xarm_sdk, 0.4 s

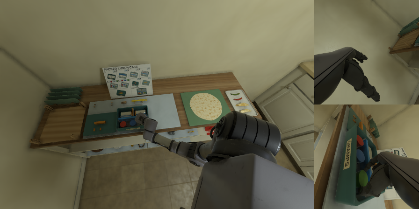R 468 -327 81, 10 -37 -92, 99 6 8, 32, tips 13 12 124, 23 71 126, 5 45 63, -12 43 56, -28 40 51. L 386 238 296, 52 30 -80, -83 -7 -56, 96, tips 15 12 123, 26 -105 124, 5 -106 125, -16 -106 122, -40 -102 103. Base. Camera 191 -60 953, 23 -45 -86, -89 -46 0
right.set_servo_cartesian([467.9, -327.1, 80.6, 174.9, 21.8, 91.4])
right.set_gripper_position(280)
right.move_thumb(13.4, 11.6, 124.5)
right.move_index(22.6, 71.3, 125.9)
right.move_middle(5.0, 45.2, 62.8)
right.move_ring(-11.8, 42.7, 55.6)
right.move_little(-27.7, 40.0, 51.0)
left.set_servo_cartesian([385.8, 238.0, 296.3, -145.2, 12.2, -77.1])
left.set_gripper_position(850)
left.move_thumb(15.0, 12.0, 123.1)
left.move_index(25.9, -105.4, 124.4)
left.move_middle(5.0, -106.2, 125.3)
left.move_ring(-16.1, -106.3, 121.7)
left.move_little(-39.7, -102.0, 103.2)
base.move(0.0, 0.0, 0.0)

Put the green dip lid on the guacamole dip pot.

right.set_servo_cartesian([470.8, -324.5, 79.2, 175.0, 21.8, 91.4])
right.set_gripper_position(145)
right.move_thumb(16.4, 24.7, 123.4)
right.move_index(21.7, 58.5, 123.0)
right.move_middle(5.0, 45.3, 62.8)
right.move_ring(-11.6, 42.7, 55.5)
right.move_little(-27.5, 40.1, 51.0)
left.set_servo_cartesian([385.8, 237.9, 296.2, -145.2, 12.2, -77.1])
base.move(0.2, 0.0, 0.0)
